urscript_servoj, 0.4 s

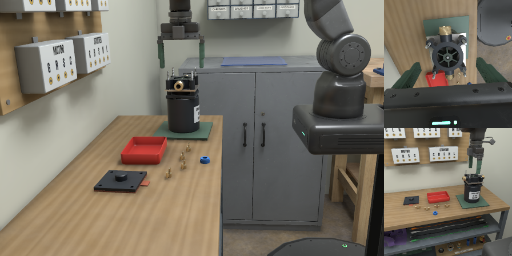R joints -7 29 87 0 65 -78, 532 -11 216, 0 0 -100, -99 10 0, 110. Torso joints 459. Camera 439 1136 370, 6 -95 -30, -100 -5 -3
servoj([-0.1135, 0.5014, 1.5125, 0.0038, 1.1266, -1.3538])
rq_move(1)
set_torso([0.459])

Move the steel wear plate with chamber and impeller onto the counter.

servoj([-0.1131, 0.5751, 1.5648, 0.0012, 1.0079, -1.3549])
